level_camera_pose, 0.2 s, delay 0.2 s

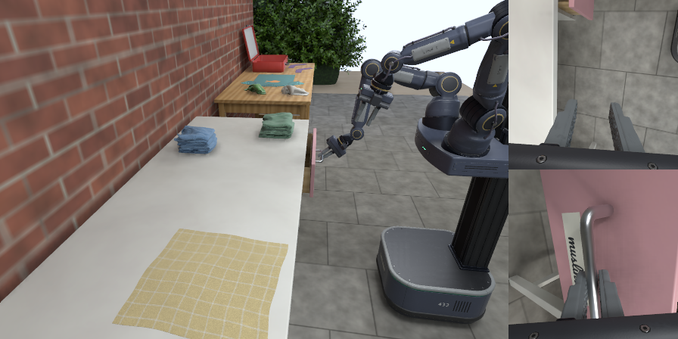R 340 759 1614, -75 64 14, -63 -77 11, 12. L 393 408 1172, -29 95 13, 93 31 -19, 35. Base. Camera 1457, -1 46 89, 100 3 0
R585690653425564514437423511012 L598602543471595513593531481035 B500500500

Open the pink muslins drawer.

R593690652425564514437424512000
